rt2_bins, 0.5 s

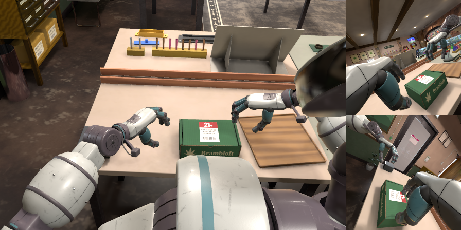R 671 -24 974, 13 25 -96, 37 89 28, 60, tips 21 18 153, 30 99 155, 6 98 155. L 608 290 972, 37 -44 -82, -78 33 -53, 60, tips 21 -18 154, 30 -98 155, 6 -98 154. Base. Camera -138 244 1686, 76 0 -65, 2 -100 3

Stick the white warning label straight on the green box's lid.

0 112 108 141 144 123 114 126 128 128 128 128 128 128 128 128 128 128 128 128 128 128 128 126 128 128 128 128 128 128 128 128 128 128 128 128
